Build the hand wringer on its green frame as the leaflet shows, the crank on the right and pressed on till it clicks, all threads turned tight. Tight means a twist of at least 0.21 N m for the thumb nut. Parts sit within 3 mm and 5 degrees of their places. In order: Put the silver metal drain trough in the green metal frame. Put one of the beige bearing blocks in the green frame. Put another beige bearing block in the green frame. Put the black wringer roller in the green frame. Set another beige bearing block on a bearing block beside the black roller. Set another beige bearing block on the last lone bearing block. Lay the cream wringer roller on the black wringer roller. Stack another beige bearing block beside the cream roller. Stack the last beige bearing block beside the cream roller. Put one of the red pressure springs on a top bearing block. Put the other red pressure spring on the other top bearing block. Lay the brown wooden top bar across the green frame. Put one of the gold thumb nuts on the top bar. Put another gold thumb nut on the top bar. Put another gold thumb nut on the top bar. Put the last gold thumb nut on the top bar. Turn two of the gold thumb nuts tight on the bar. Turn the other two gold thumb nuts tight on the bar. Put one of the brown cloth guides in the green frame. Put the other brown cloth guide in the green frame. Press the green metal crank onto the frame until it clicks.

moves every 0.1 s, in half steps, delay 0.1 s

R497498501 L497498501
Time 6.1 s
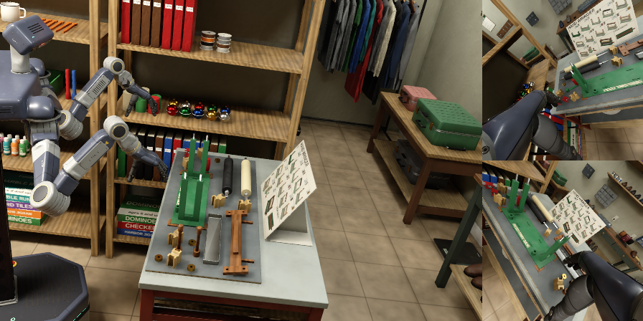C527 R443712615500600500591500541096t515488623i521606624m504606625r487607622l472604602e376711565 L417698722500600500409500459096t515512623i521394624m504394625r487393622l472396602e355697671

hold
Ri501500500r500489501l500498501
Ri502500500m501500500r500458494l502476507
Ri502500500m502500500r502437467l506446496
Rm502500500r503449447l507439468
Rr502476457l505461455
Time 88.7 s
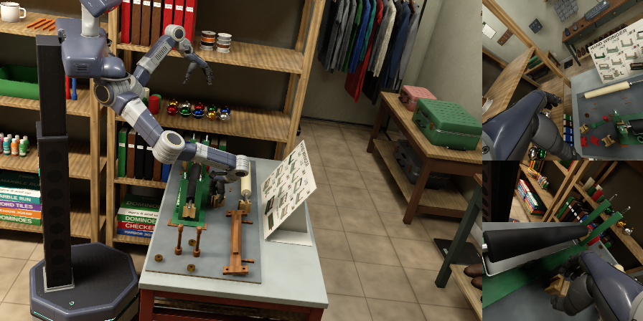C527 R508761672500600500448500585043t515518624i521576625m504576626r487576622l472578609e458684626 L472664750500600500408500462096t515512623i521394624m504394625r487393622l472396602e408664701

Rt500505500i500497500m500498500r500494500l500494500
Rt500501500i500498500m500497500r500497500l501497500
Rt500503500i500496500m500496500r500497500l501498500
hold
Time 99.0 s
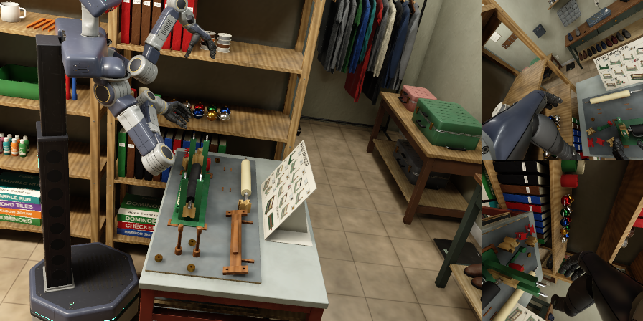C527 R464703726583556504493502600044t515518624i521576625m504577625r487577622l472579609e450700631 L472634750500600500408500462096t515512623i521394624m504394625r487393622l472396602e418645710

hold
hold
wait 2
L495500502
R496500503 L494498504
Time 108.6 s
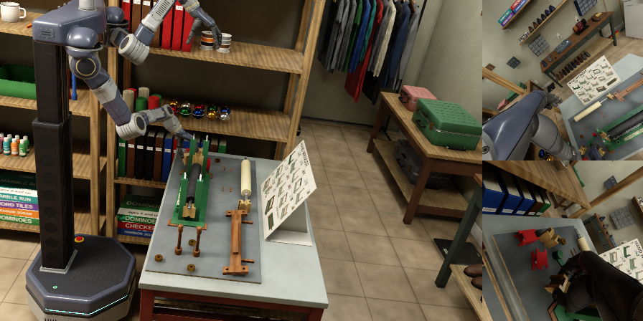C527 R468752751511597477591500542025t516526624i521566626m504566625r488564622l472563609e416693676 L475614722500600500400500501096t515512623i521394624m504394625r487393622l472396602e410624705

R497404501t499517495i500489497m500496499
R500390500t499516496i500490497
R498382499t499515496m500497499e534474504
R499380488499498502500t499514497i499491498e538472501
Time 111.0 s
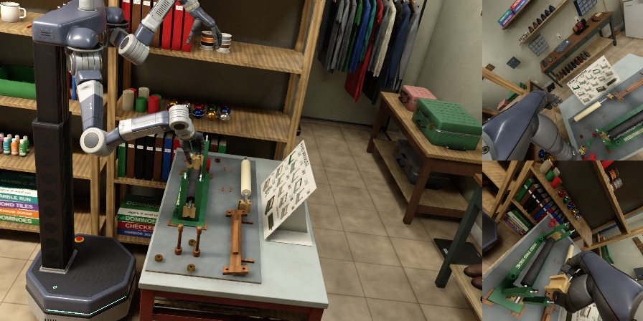C527 R479704641526597500502500600026t515525624i521566625m504566625r487564622l472563609e399683618 L475614722500600500400500501096t515512623i521394624m504394625r487393622l472396602e410624705

R499534493t501517496i500491498m500497500
R497536501500498500500
R497530501
R498518504t500515496
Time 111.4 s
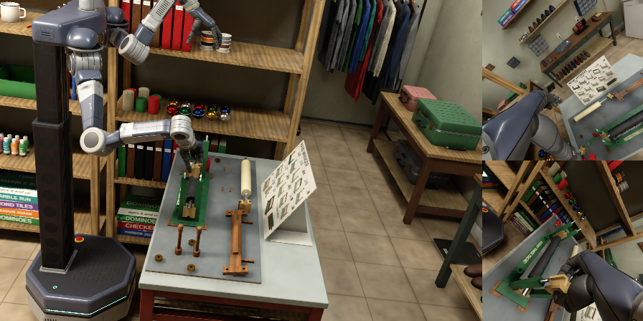C527 R479711639526597500500500600025t515526624i521566626m504566626r487565622l472563609e398685620 L475614722500600500400500501096t515512623i521394624m504394625r487393622l472396602e410624705

Rt500512497i500492498r500498499
Rt500511498i500493498m501498499
Rt500509498i500494498r500499500
hold
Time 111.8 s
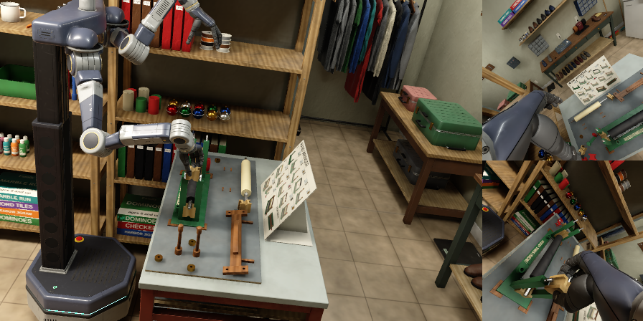C527 R479712639526597500500500600026t515525624i522566625m505566626r487565622l472563609e398686620 L475614722500600500400500501096t515512623i521394624m504394625r487393622l472396602e410624705

Rt500509498
R497498501t500511497r500498499
Rt500513497i499493498
hold
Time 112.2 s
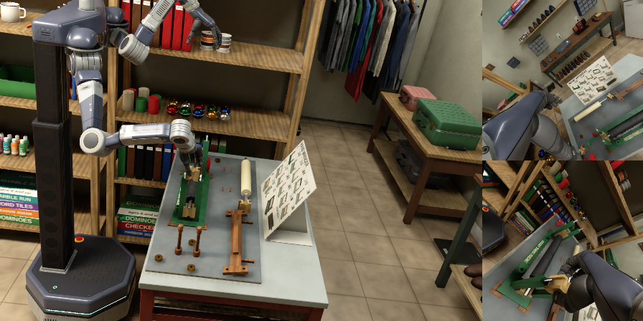C527 R479712639526597500500500600026t515525624i521566625m505566626r487565622l472563609e398685620 L475614722500600500400500501096t515512623i521394624m504394625r487393622l472396602e410624705

Rt501515496i499491498m500497499
Rt501516496
hold
Rt501515496
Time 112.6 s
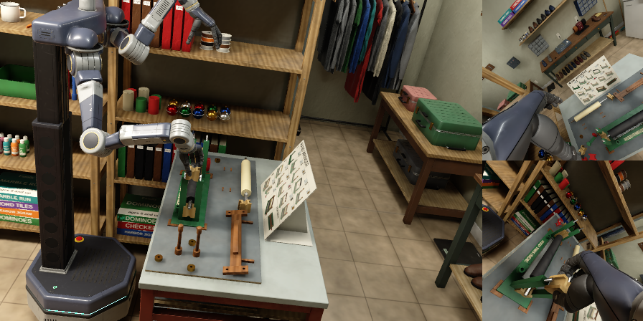C527 R479712639526597500500500600026t515526624i521566626m505566626r487565622l472563609e398685620 L475614722500600500400500501096t515512623i521394624m504394625r487393622l472396602e410624705

R497496505
Rt500514497i500491498
hold
Rt500513497i500492498
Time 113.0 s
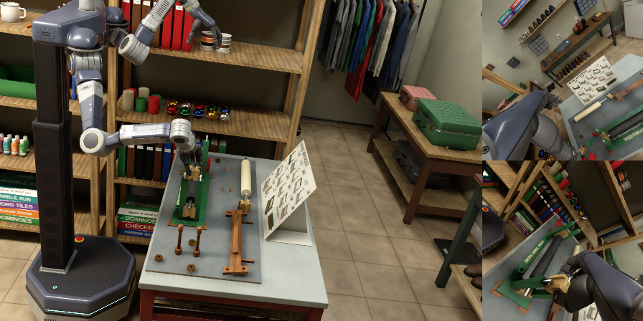C527 R479712640526597500500500600026t515526624i521566626m505566626r487565622l472563609e398686620 L475614722500600500400500501096t515512623i521394624m504394625r487393622l472396602e410624705

Rt500512497
R497500501t500510497i500494498m500498499r501499500
R497500501499498497500t500509498
R496500503499496497500
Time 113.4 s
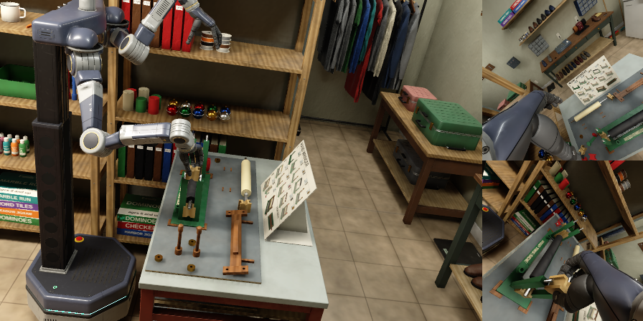C527 R479712639527596500499500600026t515525624i521566625m505566625r488566622l472563609e398686620 L475614722500600500400500501096t515512623i521394624m504394625r487393622l472396602e410624705

R498500504499496497500t501513497i499493498
R498502504499496497500t501517496i499491498m500496499r500498499
R498502504499496497500t501518495i499490498
R497502501499496497500l500499500
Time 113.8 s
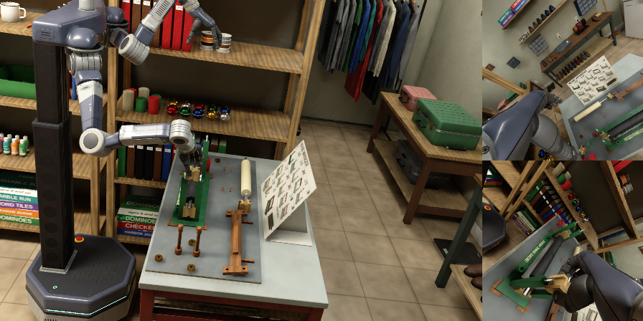C527 R479713640528596501496501600025t515526624i521566626m505566625r488565622l472563609e398686620 L475614722500600500400500501096t515512623i521394624m504394625r487393622l472396602e410624705

R497504501t501516496i500489497
R496508503t501514496i500490497r500499500
R498510504t501513497i500491498
R499506502t501512497i500492498m500497499
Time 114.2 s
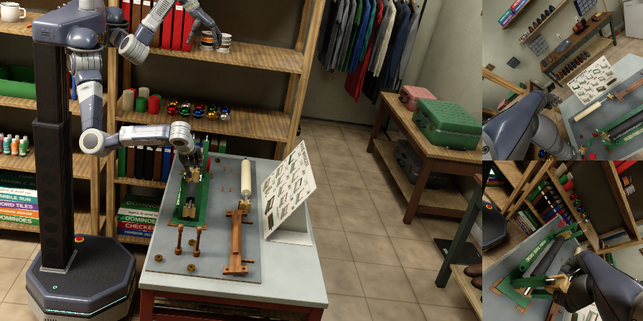C527 R479715640529596501495501600025t515526624i521566626m505566626r487566622l472562609e397686621 L475614722500600500400500501096t515512623i521394624m504394625r487393622l472396602e410624705

Rt501512497
R496498503t501511498
hold
Rt500510498i499493498
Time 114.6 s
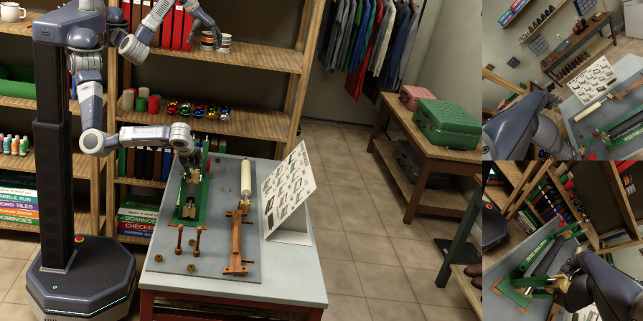C527 R479715640529596501495501600026t515525624i521566626m505566626r487566622l472562609e397687621 L475614722500600500400500501096t515512623i521394624m504394625r487393622l472396602e410624705

R497510501501498498500
R496528503t501509498m500498500
R496536503500498491500i500494499
R495532502501500480500e466522514
